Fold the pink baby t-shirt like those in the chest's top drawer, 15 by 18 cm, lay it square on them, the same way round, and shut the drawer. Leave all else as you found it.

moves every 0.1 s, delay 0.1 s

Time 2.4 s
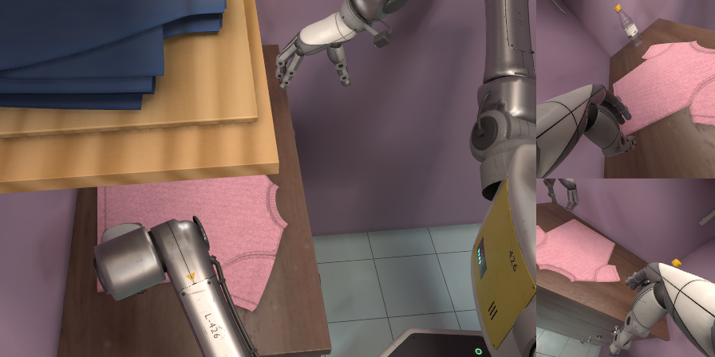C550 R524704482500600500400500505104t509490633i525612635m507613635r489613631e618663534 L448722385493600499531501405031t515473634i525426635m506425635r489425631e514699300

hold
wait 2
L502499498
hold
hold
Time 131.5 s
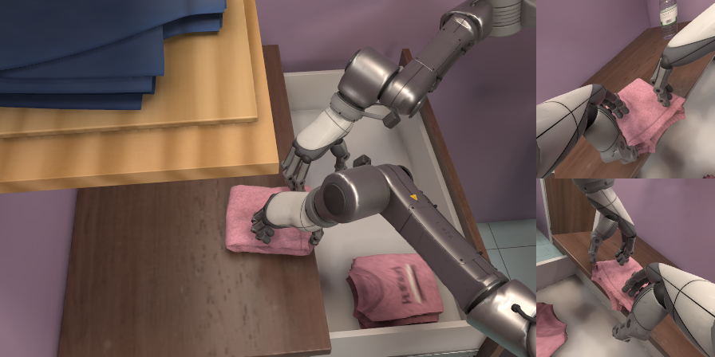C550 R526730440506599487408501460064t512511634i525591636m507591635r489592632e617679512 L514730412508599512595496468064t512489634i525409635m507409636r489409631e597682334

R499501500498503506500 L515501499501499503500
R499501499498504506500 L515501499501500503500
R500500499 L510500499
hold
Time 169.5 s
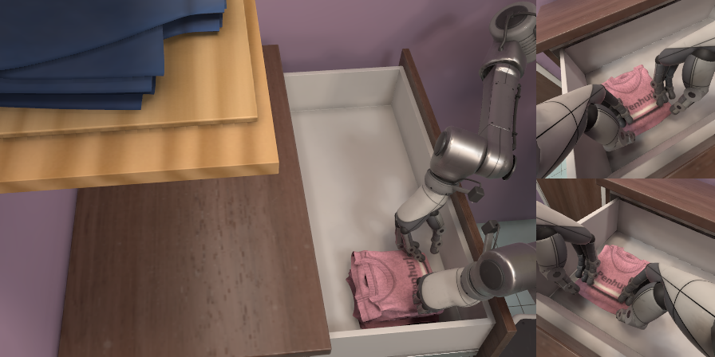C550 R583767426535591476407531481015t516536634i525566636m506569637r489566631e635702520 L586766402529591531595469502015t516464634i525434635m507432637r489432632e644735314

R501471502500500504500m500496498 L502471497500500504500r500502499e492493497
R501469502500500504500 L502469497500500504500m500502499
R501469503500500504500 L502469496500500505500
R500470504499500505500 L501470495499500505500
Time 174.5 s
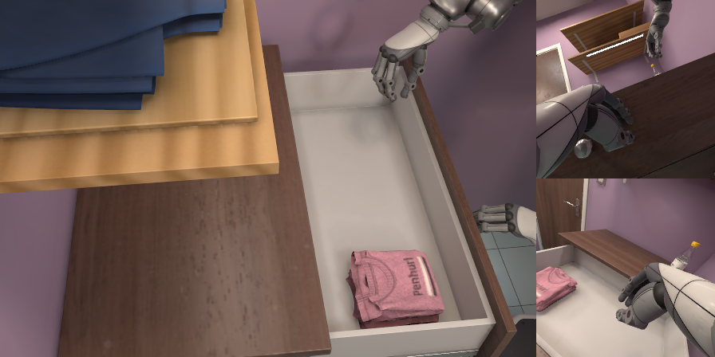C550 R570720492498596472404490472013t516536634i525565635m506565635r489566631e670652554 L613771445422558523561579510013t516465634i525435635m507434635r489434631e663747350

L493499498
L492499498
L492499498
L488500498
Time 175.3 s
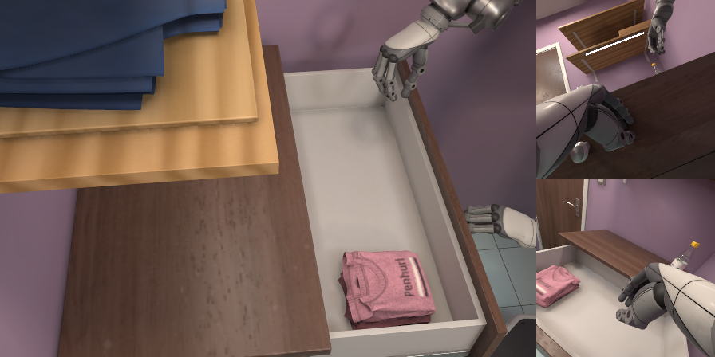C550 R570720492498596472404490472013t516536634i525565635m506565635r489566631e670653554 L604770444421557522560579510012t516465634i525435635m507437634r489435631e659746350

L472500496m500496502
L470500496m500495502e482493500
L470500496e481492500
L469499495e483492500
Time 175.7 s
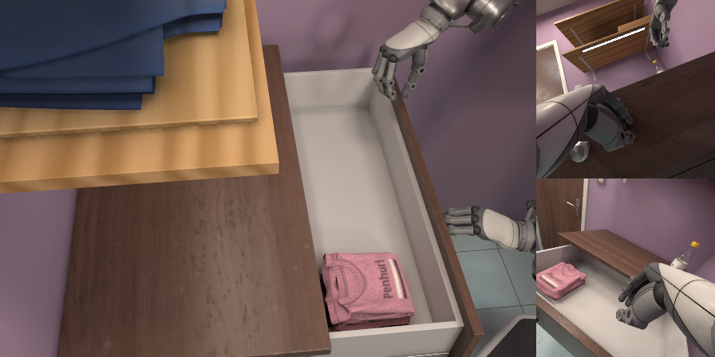C550 R570720492498596472404490472013t516536634i525565635m506565635r489566631e670652554 L594770443421557522560579510013t516465634i525435635m506436635r489435631e654744349

L470499495m500495501e484493500
L470499495e485493501
L470499495e485492502
L470499495e485492503
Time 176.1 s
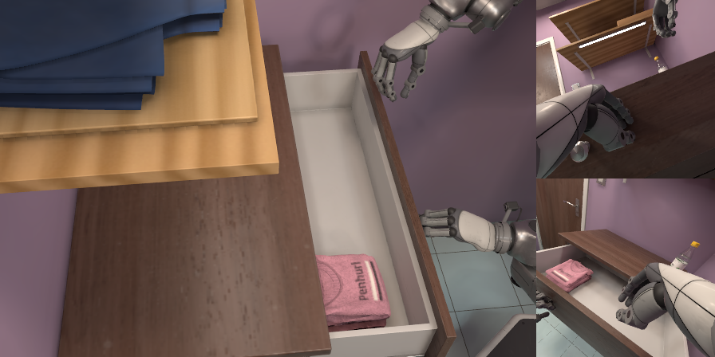C550 R570720492498596472404490473013t516536634i525565635m506565635r489566631e670652554 L581771442421557523560579510013t516465634i525435635m506436635r489434631e648741349

L471499495e485492503
L471499495m500494502e486492503
L470499495e486491504
L470499495e486491505
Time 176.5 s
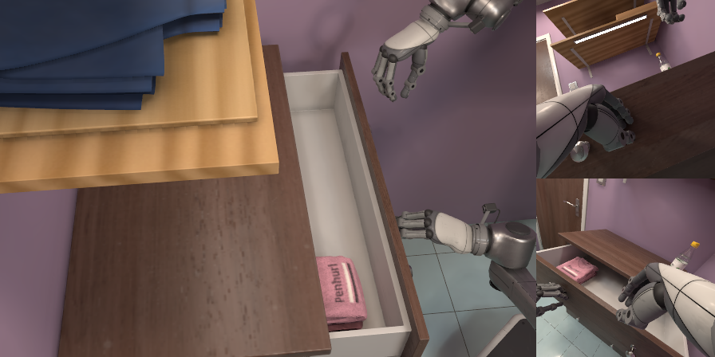C550 R570720492498596472404490473013t516536634i525565635m506565635r489566631e670652554 L569771441421558523561579509013t516465634i525435635m506436635r489434631e642738350

L470499495e486491506
L471499495r499499500e486491506
L470498495
L470498495
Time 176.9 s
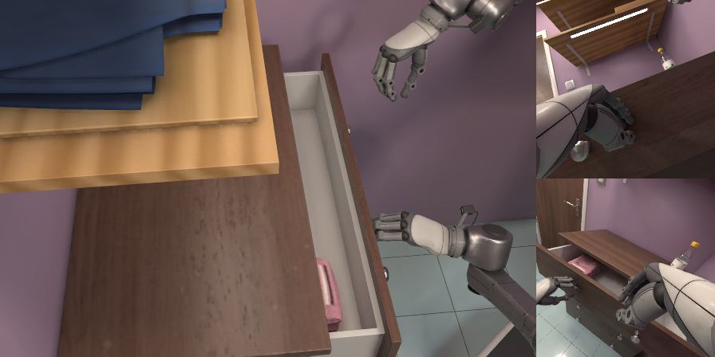C550 R570720492498596472404490473013t516536634i525565635m506565635r489566631e670652554 L558771439421557523560579509013t516465634i525435635m507435635r489434631e637734351

L470499495r500499500
L471499495m500494502
L471498495r501500500
L473498495
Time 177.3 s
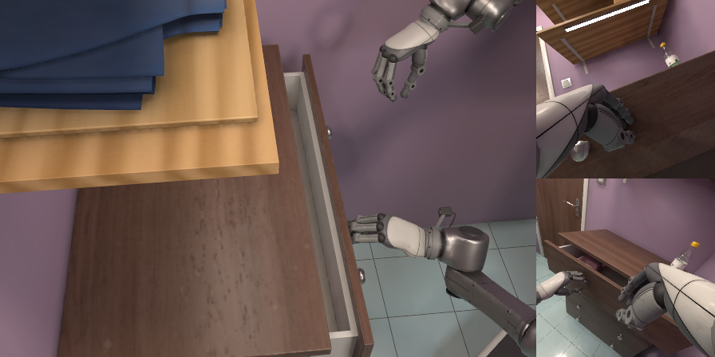C550 R570720492498596472404490472013t516536634i525565635m506565635r489566631e670652554 L546771438421557523561579509013t516464634i525435635m507435635r488434631e632731354

L475499495
L479499496
L482498496
L485498497
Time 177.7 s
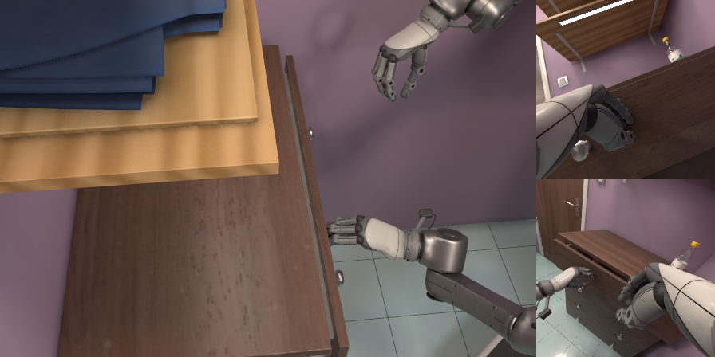C550 R569720492498596472404490473013t516536634i525565635m506565635r489566631e670652554 L535771437421557523561579510014t516464634i525435635m507434636r489434631e628727358

L487498497
L489499497m500495502
L492498497
L494498497m500496501
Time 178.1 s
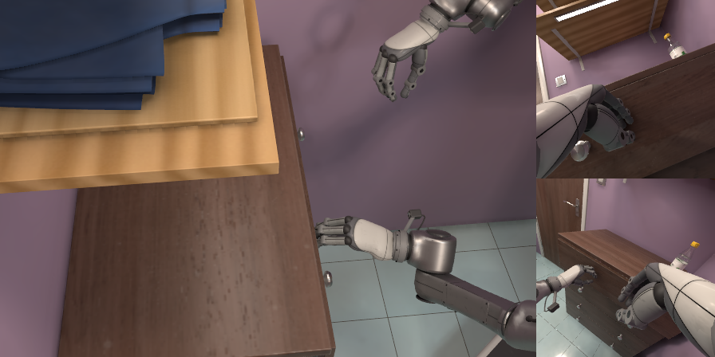C550 R570720492498596472404490472013t516536634i525565635m506565635r489566631e671652554 L530771437421558523561579510013t516464634i525435635m507434636r489434631e626725361

L495498498
hold
Lm499498501
Lm500502499
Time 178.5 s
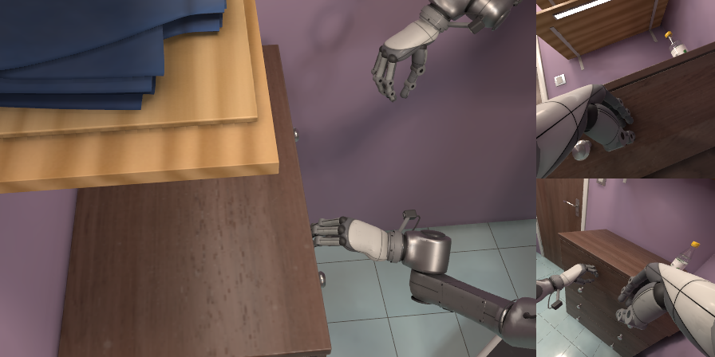C550 R569720492498596472404490472013t516536634i525565635m506565635r489566631e671652554 L528771436421558523561579510015t516464634i525435635m507431636r489434631e626724362

Lm500504499
hold
hold
hold
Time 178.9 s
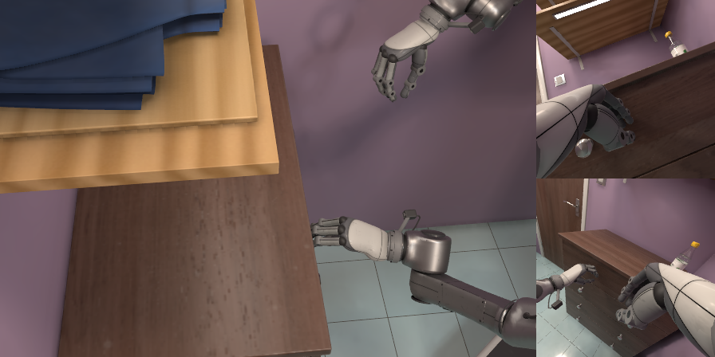C550 R569720492498596472404490472013t516536634i525565635m506565635r489566631e671652554 L528771436422558523561579510014t516465634i525435635m506434636r489434631e626724362

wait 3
L500498498
L499498498
hold
L499499499
L499499499
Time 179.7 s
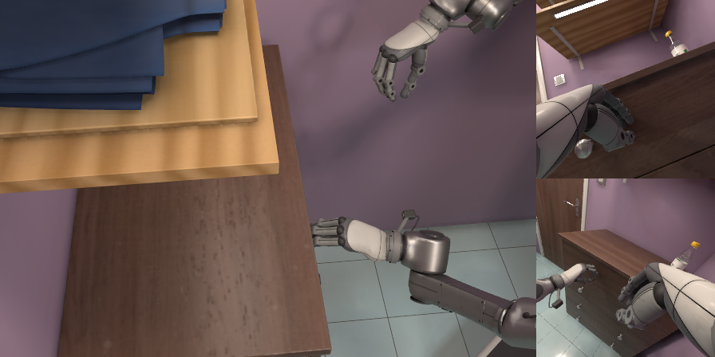C550 R569720492498596472404490472013t516536634i525565635m506565635r489566631e671652554 L527771436422558523561579510013t516465634i525435635m506434636r489434631e626724362

L499498499
L499498499
L499498498
L499499498
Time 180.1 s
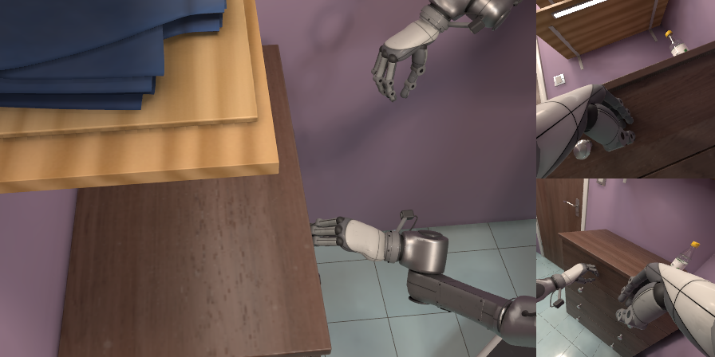C550 R569720492498596472404490472013t516536634i525565635m506565635r489566631e671652554 L526771436422558523561579510013t516465634i525435635m506434636r489434631e625723363

L499499499
L499498499
L499498499e496494505
L498498499e495493505
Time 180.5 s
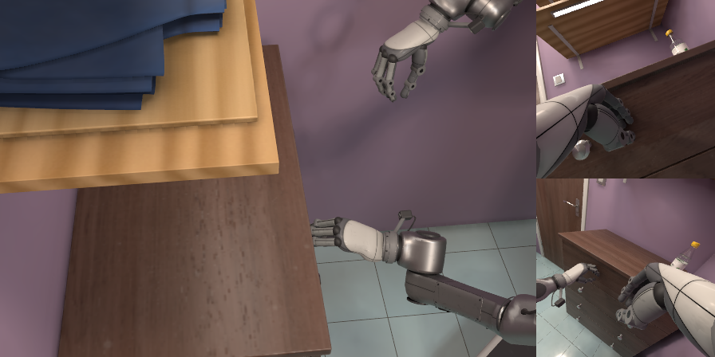C550 R569720492498596472404490472013t516536634i525565635m506565635r489566631e671652554 L525771436422558523561579510013t516465634i525435635m506434636r489434631e625723364

L498498498e496495506
L499499498e498496505
L498499498m500499500e498496506
L497499498e498496506
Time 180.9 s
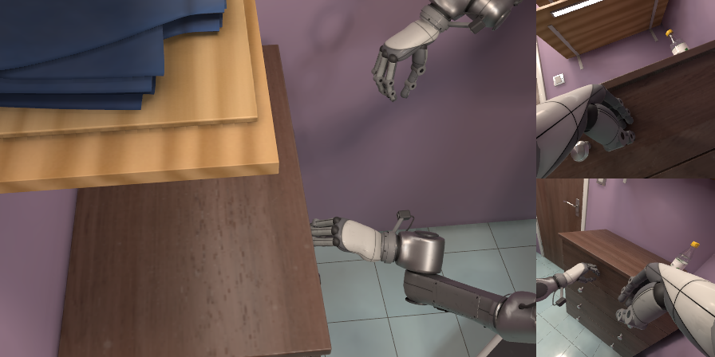C550 R570720492498596472404490472013t516536634i525565635m506565635r489566631e671652554 L524771436421557523561579510013t516465634i525435635m506436635r489434631e623721364

L497499498e498496506
L497499498m500496501e498496506
L496500498e498496506
L495500498m500495502e498496506
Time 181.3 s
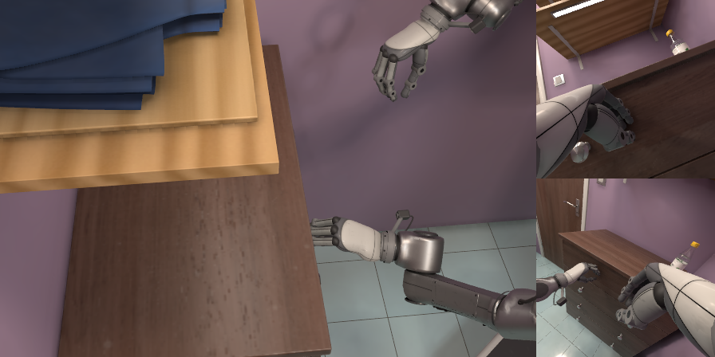C550 R570720492498596472404490472013t516536634i525565635m506565635r489566631e670652554 L524770436421557522560579510012t516465634i525435635m506438634r489436631e622720365

L501499499m500494503r499497501e501500502
Lm500493503r499497502e502501501
L500499498m500493503r499497502
Lr500498501
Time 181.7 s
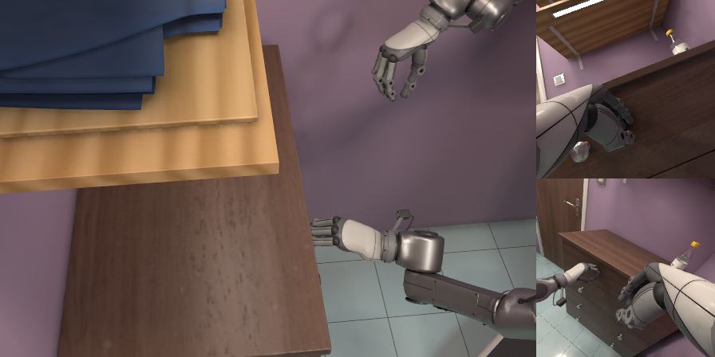C550 R569720492498596472404490472013t516536634i525565635m506565635r489566631e670652554 L524770436421557522560579510012t516465634i525435635m506437635r488435631e623720365

L499499498m500493502
hold
Rt500497500i500502500m500503500r500503500 L500499498t500502500i500497500m501491502r500496500
Rt499494500i500506500m500506500r500506500 L505497497t499505500i500494500m501487502r500492500
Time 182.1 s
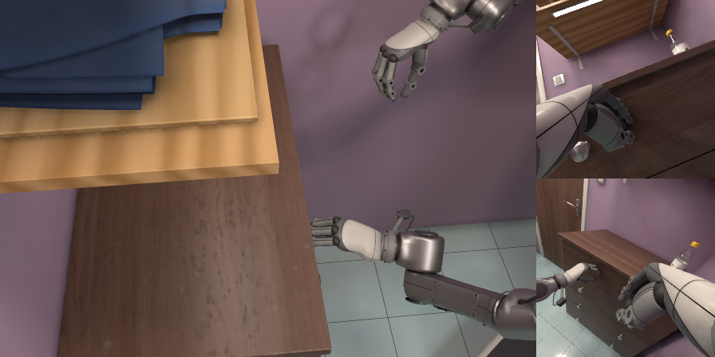C550 R570720492498596472404490472013t516536634i525565635m506565635r489566631e670652554 L524770436421558522561579510013t516465634i525435635m506436635r488434631e623720365

R503500499t498491500i500509500m500509500r500509500 L511495496t499508500i500491500m500482501r501491500
R505500499t498489500i500511500m500511500r500511500 L518494495t498510500i500490500m500481500r501488500
R506499499t498489500i500511500m500511500r500511500 L524492496t498511500i500489500m499486499r500490500
R506500499t498489500i500511500m500511500r500511500 L528490495t498511500i500489500m500494499r500490500
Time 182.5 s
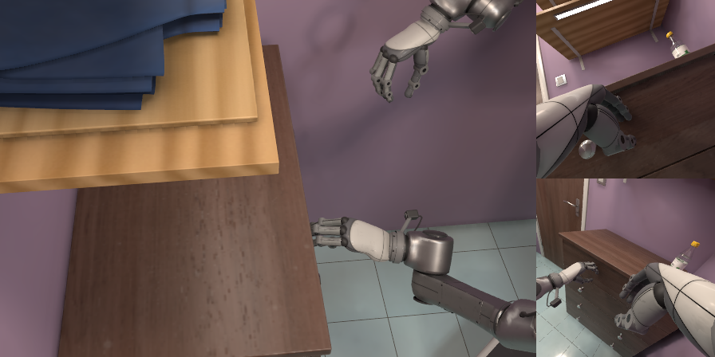C550 R570720492498596472404490472034t514526634i525576635m506576635r489577631e671652554 L530769435422558522561579510037t515474634i525425635m507416636r489422632e622721359

R506500499t498489499i500511500m500511500r500511500 L531490495t498511499i500489500m500497499r500490500
R505501499t498489499i500511500m500511500r500511500 L531490495t498511499i500489500m500496499r500490500e504507480
R505500499t498488500i500511500m500511500r500511500 L531491495t498511500i500489500m500493500r500489500e504506483
R505501500t498488500i500511500m500511500r500511500 L531491495t498512500i500489500m500490500r500489500e505506484
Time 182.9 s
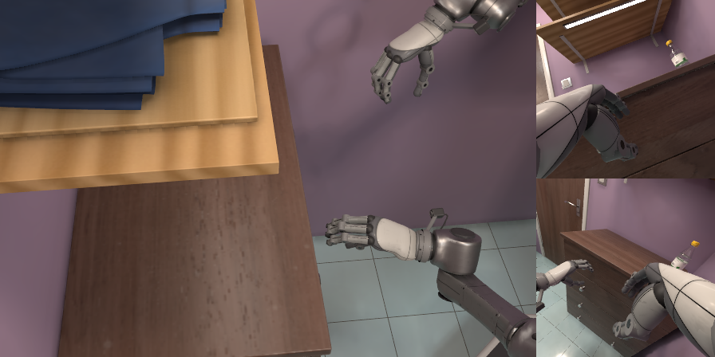C550 R572721493498596472404490472062t512512634i525590635m507590635r489591632e672652555 L542765433422558523561579510061t512487634i525411635m507410635r489410632e624724348

R506500500t498489500i500511500m500511500r500511500 L531491495t498511500i500489500m500489500r500489500
R506501499t498489500i500511500m500511500r500511500 L531490495t498511500i500489500m500489500r500489500
R506500499t498489500i500507501m500511500r500511500 L530490495t498511499i499491500m500489500r500489500
R505500499t499490499i500510500m500510500r500509500 L529491495t498511499i500490499m500489500r500490500
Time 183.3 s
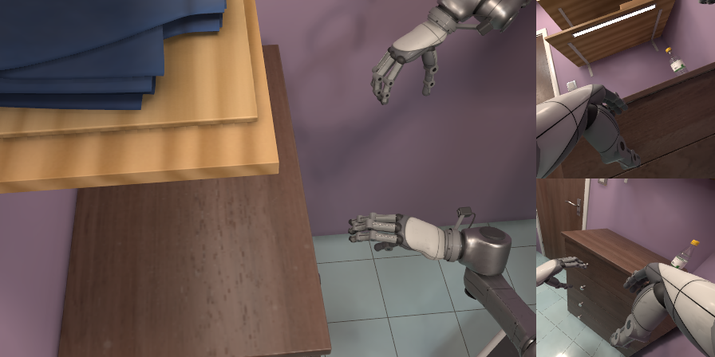C550 R574721493498596472404490473091t510497634i525604635m507604635r488605632e674651555 L555761431422558523561579510089t510501634i525396636m507396635r489396632e627727341

R505500499r500506500 L528492495t499507499m500493500e507505492
R505501499 L527492496i500496500e505504493
R505500499 L524492496i500498500e506504495
R504500499 L522493496e507505495
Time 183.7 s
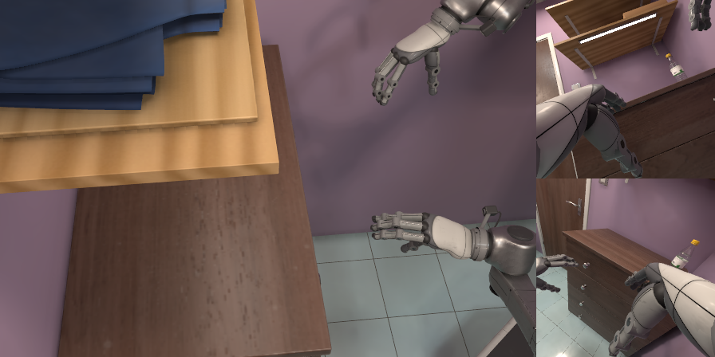C550 R576722493498596472404490472104t509490633i525612635m507612635r488613632e675651555 L566758430422558523561579510104t509510633i525388635m507388635r489388632e630730336

R504500499 L520493497e506504496
R504500499 L518495497e505504498
L515495497e504503498
R502499499 L513496498e503502499
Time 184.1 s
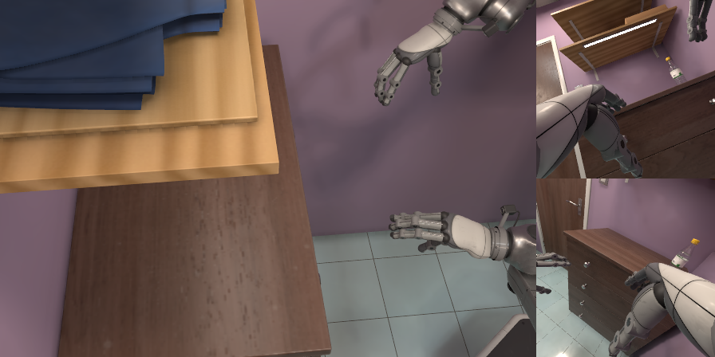C550 R577722493498596472404490473104t509490633i525612635m507612635r488613632e676650555 L574756428422558523561579510104t509510633i525387635m507388635r489388632e633732334

R503500499 L510496498
L508497498
L507498498
hold
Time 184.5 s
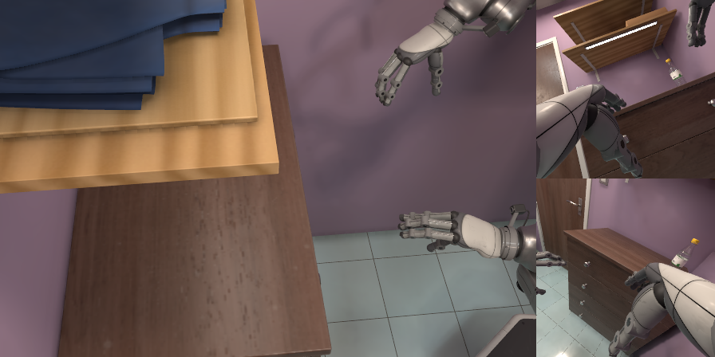C550 R577722493498596472404490473104t509490633i525612635m507612635r488613632e677650555 L578755428422558523561579510104t509510633i525387635m507388635r489388632e634732333

hold
hold
hold
hold
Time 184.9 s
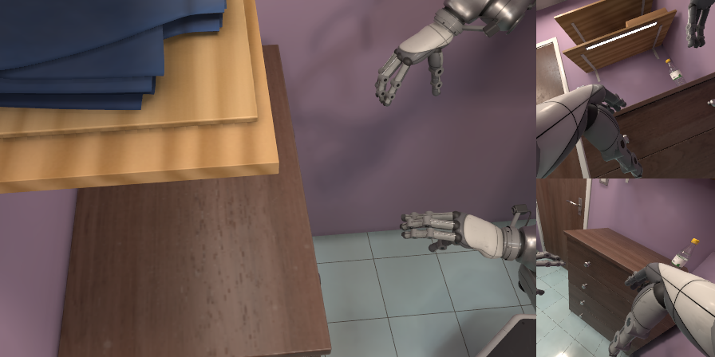C550 R577722493498596472404490472104t509490633i525612635m507612635r488613632e677650555 L579755428422558523561579510104t509510633i525387635m507388635r489388632e635733333

hold
hold
hold
hold
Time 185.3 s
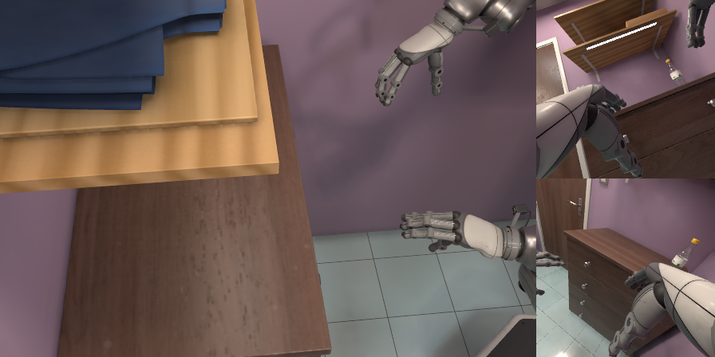C550 R577722493498596472404490472104t509490633i525612635m507612635r488613632e677650555 L579755428422558523561579510104t509510633i525387635m507388635r489388632e635733333

done
